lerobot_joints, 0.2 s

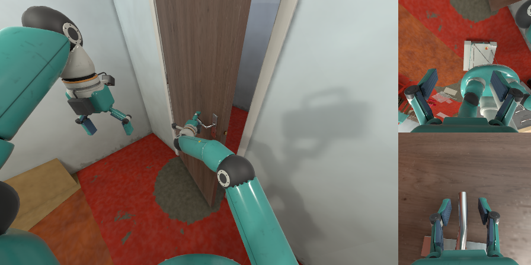R joints -29 63 66 -119 58 25, 768 3 1022, 95 -29 -12, 13 2 99, 52. L joints -15 18 53 -21 114 7, 439 254 1199, 0 0 -100, 0 -100 0, 96. Torso joints 467. Camera 146 0 1452, 76 0 -65, 0 -100 0
{"right_j1.pos": -29.5, "right_j2.pos": 63.0, "right_j3.pos": 66.0, "right_j4.pos": -119.1, "right_j5.pos": 58.3, "right_j6.pos": 24.9, "right_grip.pos": 54, "left_j1.pos": -14.8, "left_j2.pos": 17.5, "left_j3.pos": 52.6, "left_j4.pos": -21.2, "left_j5.pos": 113.6, "left_j6.pos": 6.9, "left_grip.pos": 100, "t1.pos": 466.6}

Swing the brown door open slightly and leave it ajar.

{"right_j1.pos": -30.9, "right_j2.pos": 58.1, "right_j3.pos": 76.0, "right_j4.pos": -120.3, "right_j5.pos": 61.7, "right_j6.pos": 29.4, "right_grip.pos": 71, "left_j1.pos": -14.9, "left_j2.pos": 17.4, "left_j3.pos": 52.7, "left_j4.pos": -21.2, "left_j5.pos": 113.6, "left_j6.pos": 6.9, "left_grip.pos": 100, "t1.pos": 466.6}
